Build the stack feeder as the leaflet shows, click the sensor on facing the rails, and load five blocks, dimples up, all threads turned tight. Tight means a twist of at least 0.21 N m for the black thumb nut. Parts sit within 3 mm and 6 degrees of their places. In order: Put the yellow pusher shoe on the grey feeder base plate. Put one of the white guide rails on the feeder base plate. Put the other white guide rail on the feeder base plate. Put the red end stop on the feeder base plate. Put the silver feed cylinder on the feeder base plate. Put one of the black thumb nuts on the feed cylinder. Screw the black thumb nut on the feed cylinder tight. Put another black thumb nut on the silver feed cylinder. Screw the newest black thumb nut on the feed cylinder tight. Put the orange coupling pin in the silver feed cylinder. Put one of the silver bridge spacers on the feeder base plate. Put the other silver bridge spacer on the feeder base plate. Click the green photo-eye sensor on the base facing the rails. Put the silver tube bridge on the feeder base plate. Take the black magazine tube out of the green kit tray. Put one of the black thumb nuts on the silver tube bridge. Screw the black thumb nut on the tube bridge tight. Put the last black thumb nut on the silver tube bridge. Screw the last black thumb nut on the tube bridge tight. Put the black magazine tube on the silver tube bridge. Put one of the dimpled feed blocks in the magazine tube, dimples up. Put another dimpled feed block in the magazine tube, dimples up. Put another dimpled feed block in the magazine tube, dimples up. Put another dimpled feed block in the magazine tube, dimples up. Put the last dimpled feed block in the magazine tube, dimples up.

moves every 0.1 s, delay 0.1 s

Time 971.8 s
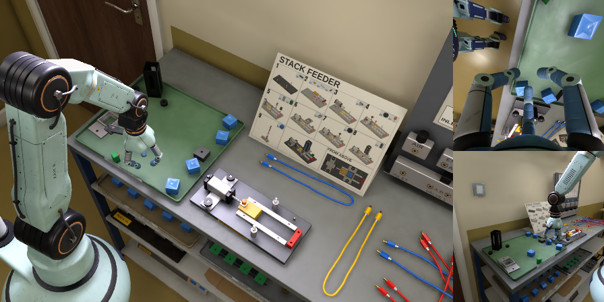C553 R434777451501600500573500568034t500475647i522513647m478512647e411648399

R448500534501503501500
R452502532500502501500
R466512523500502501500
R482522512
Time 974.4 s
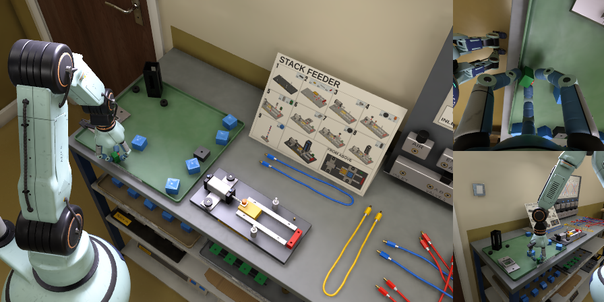C553 R410794467500600500579500561025t500478647i517510647m483510647e406657421

Rt500499500i495497500m506497500
Rt500503499i496498498m504498498
Rt500510497i490494494m510494494
Rt500515493i484491489m516490489
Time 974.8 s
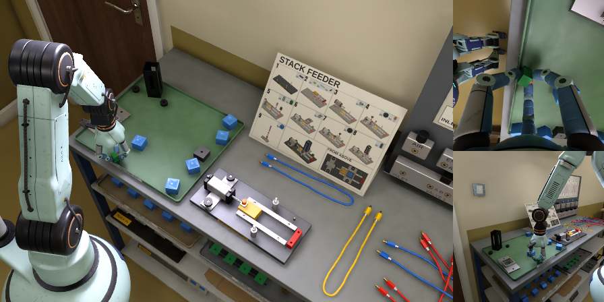C553 R410794467500600500579500561021t500477647i514508647m486508648e406657421

Rt500516493i483490489m517489489
hold
Rt500513495i488491493m513491492
Rt500511496i491492495m510492494
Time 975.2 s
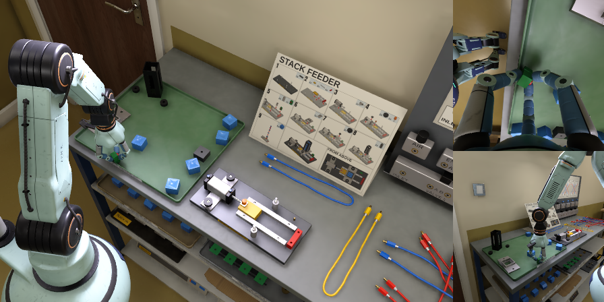C553 R410794467500600500579500561017t500479646i512508645m488507646e406657421

hold
Rt500511495i491492494
R500486500500503500500
R501462500500507500500
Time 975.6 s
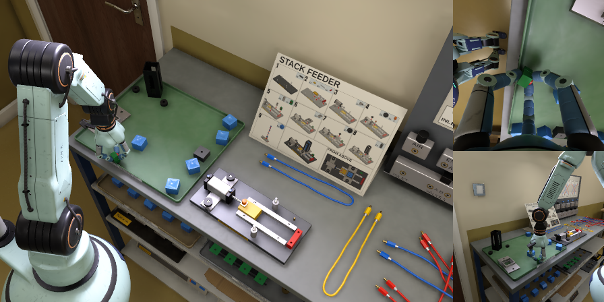C553 R410794467500600500579500561017t500479646i512508646m488508646e406657421

R508447496500515500500
R520447490500523500500t500512495i490491494m510491494
R534460485499528500500t500514494i489490493m512490492
R547478480499530500500t500515493i487489492m513489491
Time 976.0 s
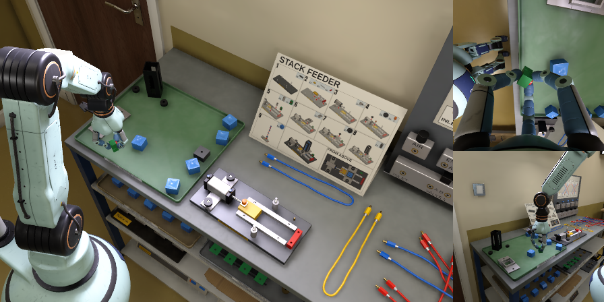C553 R416772464500600501593500538017t500479646i512508646m488508646e405648401

R554491477499531500500t500516492i486488491m514488490
R556497476499531500500
R556499476499530499500i487488491
R557500475499530499500
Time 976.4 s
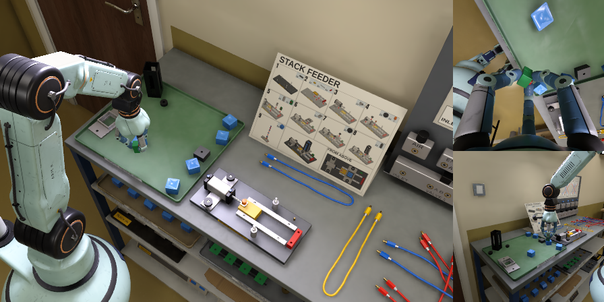C553 R436768456499600500600501498017t500479646i512507645m488507646e409647397

R557501475500530499500
R556501475499530499500
R557501475499531499500m512488491
R557501475499531499500
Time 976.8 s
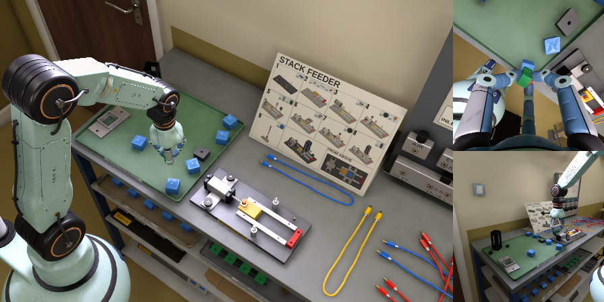C553 R460768445499600500589501454017t500479646i512507645m488507645e415648396

R557501475499531499500
R557501475499531499500
R557501475499530499500
R556501475499530499500
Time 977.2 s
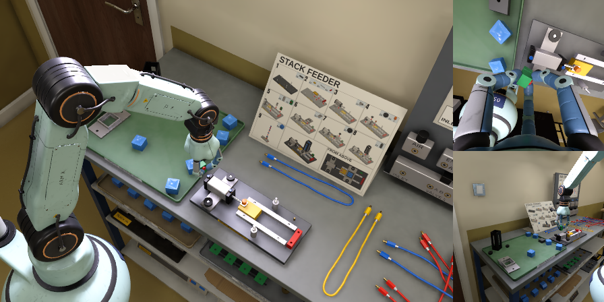C553 R488768433499600500554501416017t500479646i512507645m488507645e430653398

R557501475500530499500i488488492m512487492
R556501475500530499500
R557501475499531499500
R557501475499530499500
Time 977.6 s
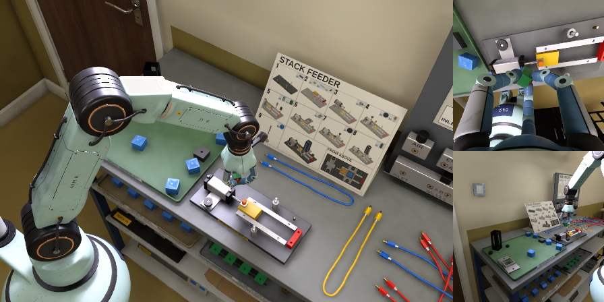C553 R512768422499600501511501401017t500479646i512507646m488507646e445660397

R557502475499530499500
R556504475500531499500
R551514477500530499500
R541530482500529499500t500517492i489488492m511488492
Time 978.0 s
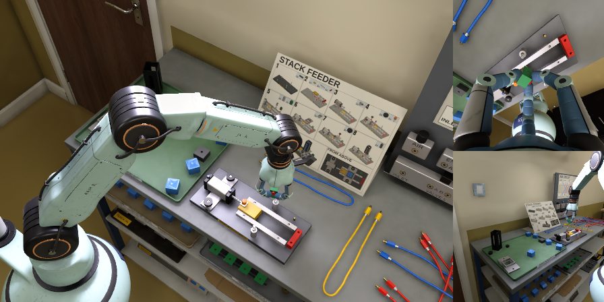C553 R537769411499600500466500406017t500478646i512507646m488507646e461673394

R527538488499523499500
R514538494499515499500
R504527498500507499500
R500512499
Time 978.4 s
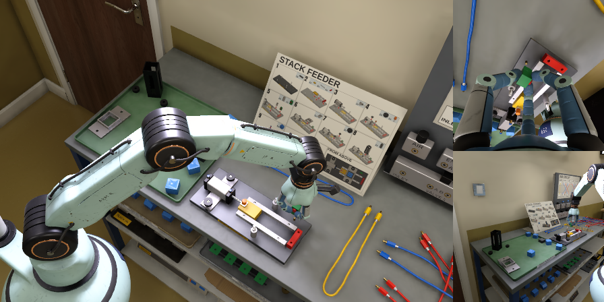C553 R546784407499600500440499420017t500478646i512507646m488507646e470683394

R500503499500501499500t500516492i492490494m507489494
Rt500513494i495492496m504491496
hold
Rt500514494
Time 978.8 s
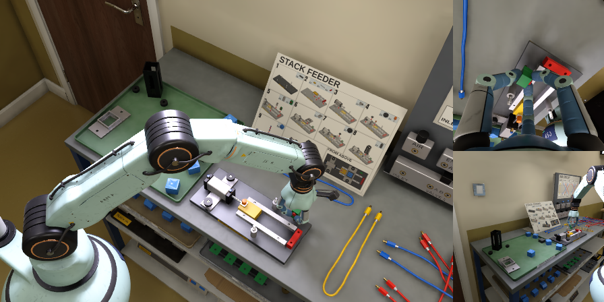C553 R546786407500600500439500421017t500478646i512507646m487507646e470683393

Rt500515493i495491496m506491496
hold
hold
R500501500501499499500
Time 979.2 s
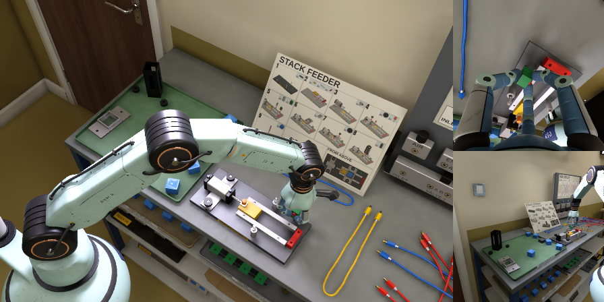C553 R546786407500600500439500421018t500478646i513507646m487507646e470683393

R501502499504497496500
R501503498504496496500
R500504499502498498500
R500506500
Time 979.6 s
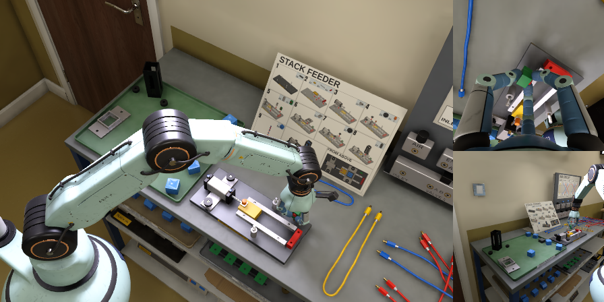C553 R547787407504600504442506419018t500478646i513507646m487507646e469681392

R500506501
R500506500
R500506500
R499507500i494491496m507491495
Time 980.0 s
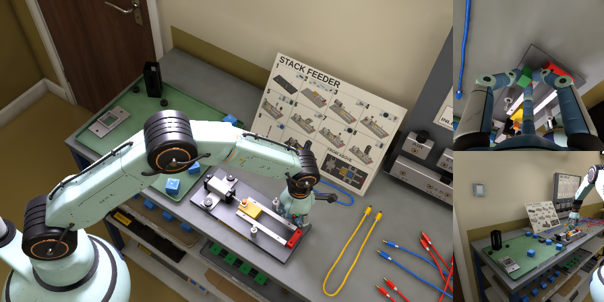C553 R547789407505600504442506419017t500479646i513507646m487507646e470682392

R500500500t500516493i491489494m509489494
Rm509489494
Rt500516492
Ri492489494
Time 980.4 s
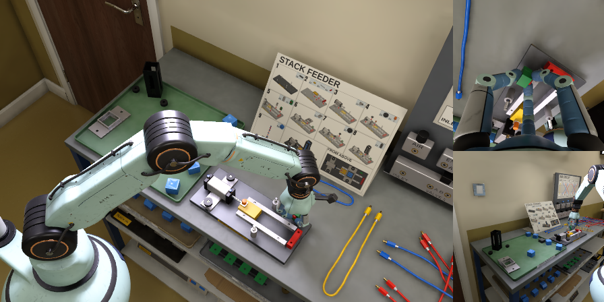C553 R547789407504600505442506419017t500478646i512507646m488507646e470682392

hold
hold
hold
R499501501
R498502501
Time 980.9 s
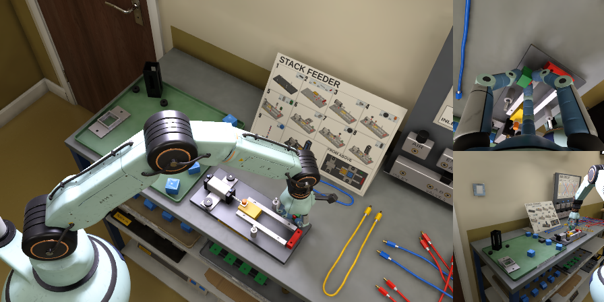C553 R547789407504600504442506419017t500478646i512507646m488507646e470682392

R499502500t500518492i491488493m509488493
R501501499t500518491m510487492
hold
R501500499i491487493
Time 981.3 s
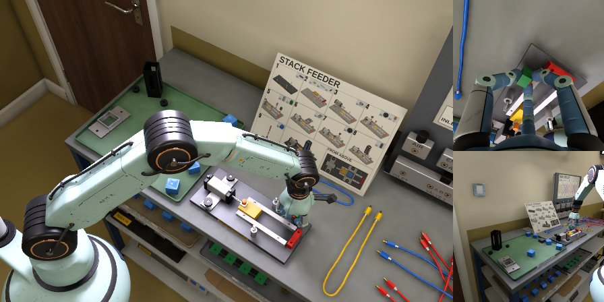C553 R547789407504600504442506419017t500478646i512507646m488506646e470682392

R502500500i492488493m509488493
R502500501t500514494i495491496m505491496
R501500501501500500500t500515493i493490494m507490494
R500500502t500517492i491488493m510488493
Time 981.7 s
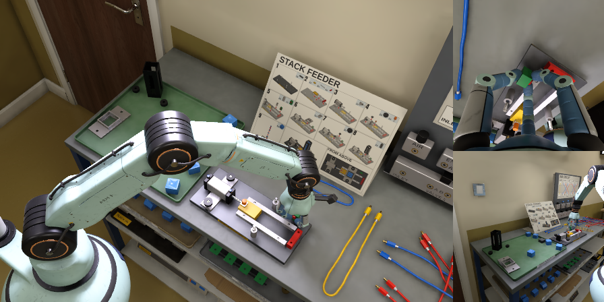C553 R547789407504600504442506419017t500478646i512507646m487506646e470683392

R500500502500500500500t500519491i489488492m511488492
R499500501t500518491
R499500500
R499500499i490487493
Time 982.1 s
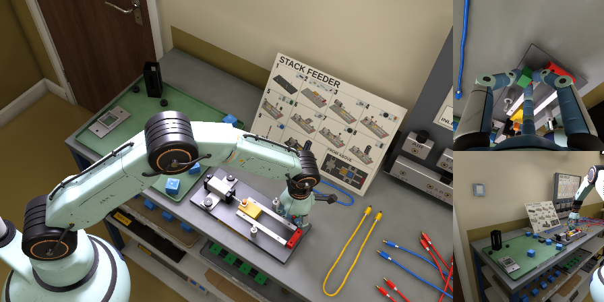C553 R546789407504600505442506419017t500479646i512507646m488507646e470682392

R500500498
R501500498
R502500499
R502500500t500517492i491488493m509488493
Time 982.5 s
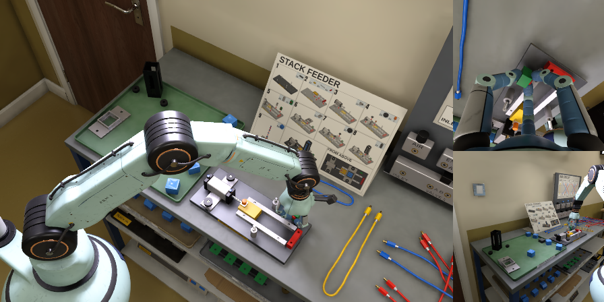C553 R547789406504600505442506419017t500479646i512507646m488507646e470682392

R502500501t500514494i495491495m505491496
Rt500515493i493490494m507490494
R500501501t500517492i491488493m509488493
R499502501t500519491i490487492m511488492
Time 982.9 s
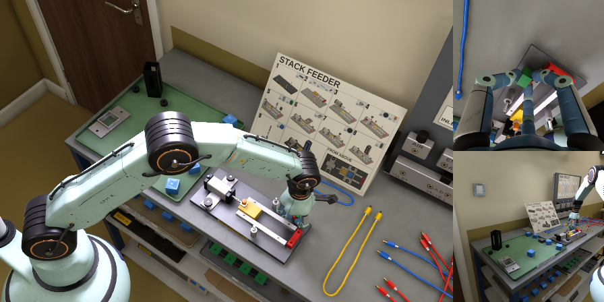C553 R547789407504600505442506419017t500478646i512507646m487507646e470683392

R500504500t500518492m510488493
R500506500
R500506500
hold
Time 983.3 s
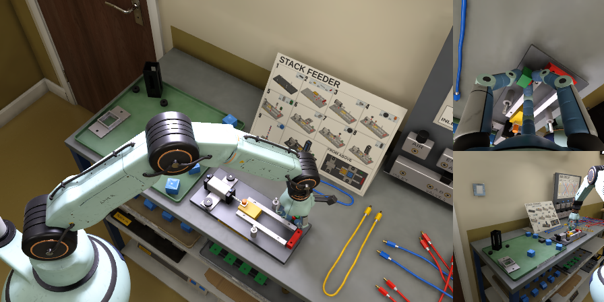C553 R547791407504600505442506419017t500478646i512507646m488507646e471683392

hold
R501502500500499500500
R501502500500498500500
R500505500
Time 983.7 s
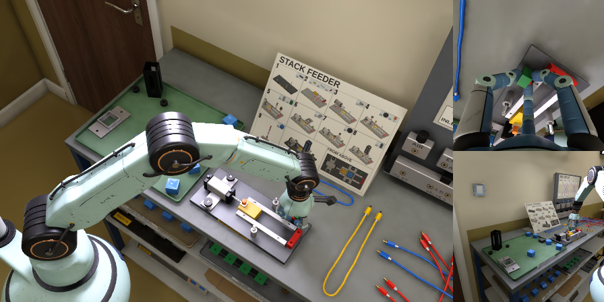C553 R547791407504600505443506418017t500479646i512507645m488507646e471683392

R500508500
R500510500t500518491i491488493m509488493
R501512500
hold
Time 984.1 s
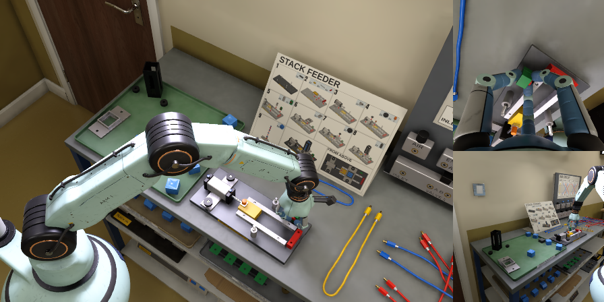C553 R547792407505600505444507418016t500479646i512507645m488506645e471684392

Rt500515494i484491491m517491490
hold
hold
R501506500
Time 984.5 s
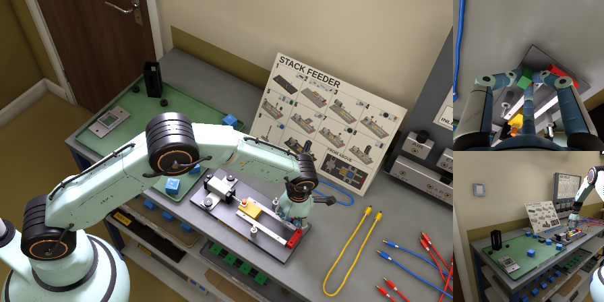C553 R547792407505600506444507418016t500479645i510508644m488507645e471684392

R501503500
R501500500
R500497499
R500497499
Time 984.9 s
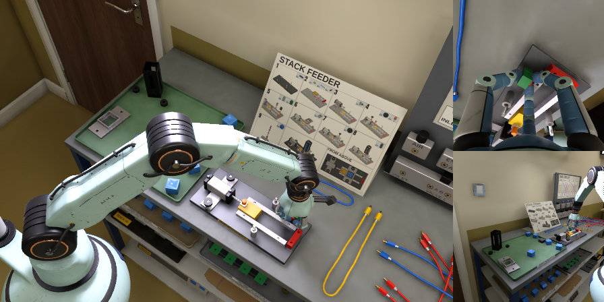C553 R547792407504600505444507418016t500479646i510509645m488508645e471684392

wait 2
R501499499t500507497i493494495m508494495
R501500499t500500499i499500500m501500500
Rt500498500i502501500m498501500
Rt500496500i504502500m497502500
hold
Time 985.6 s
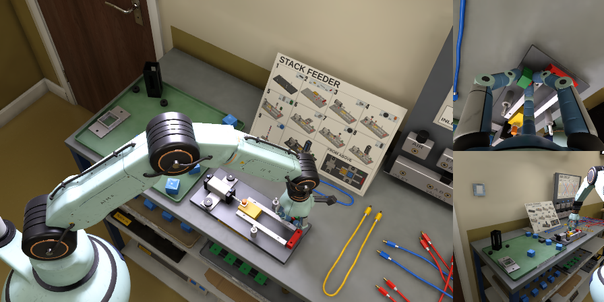C553 R547792407504600505444507418021t500476646i511510645m486509646e471684392

hold
R499501500t500503500
Rm499501500
hold
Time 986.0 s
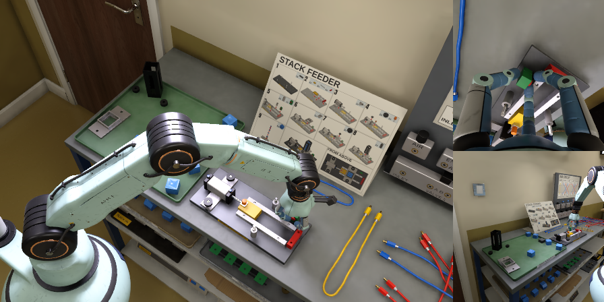C553 R547792407504600505444506418023t500477646i514511645m485509645e471684392

hold
R497476502499493500500t500489500i513507501m485509501
R493453505499485499500t500473500i525512501m470517500
R480453513499475499500t500474500i524511501m476513500
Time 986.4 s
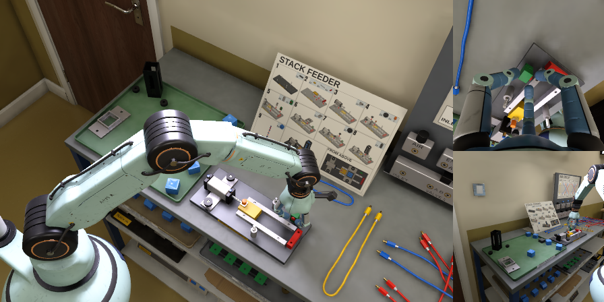C553 R546782408504600505453506412048t500466647i524516647m472517647e467678392

R467468521498466499500t500486500m487507500
R460484527498463499500t500498500m497501500
R456495530498462499500
R455500531498461499500
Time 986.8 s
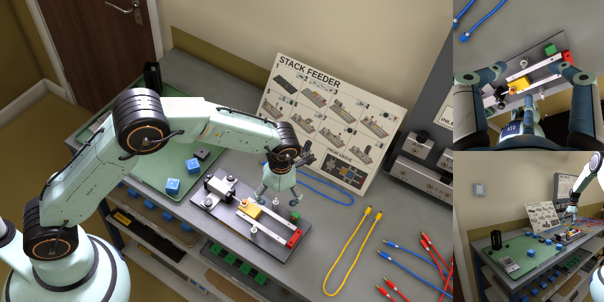C553 R531773417504600504498504400078t500452646i539523647m459524646e457669395

R454500530498462500500
R455500530498462500500
R454500531499462500500
R455500530499462500500
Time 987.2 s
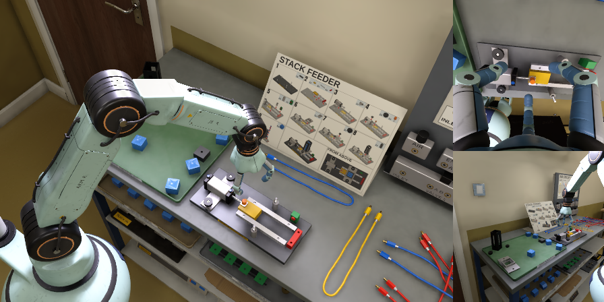C553 R511773431504600503555501416078t500453646i540523647m459524646e445661400

R455500530499462500500
R454500531499462500500
R454500530499462500500
R454500530499461500500
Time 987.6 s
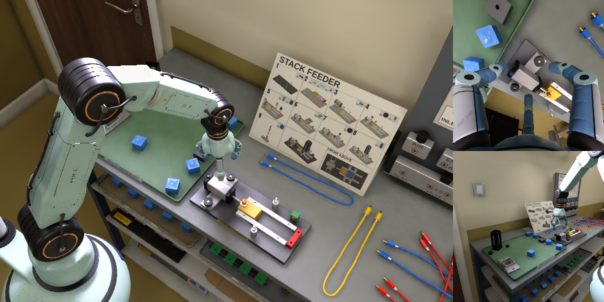C553 R491773444503600503592499460078t500453646i540523647m459524646e434657403

R454500531499461500500
R455500531499462500500
R455500531499462500500
R455500530499462500500
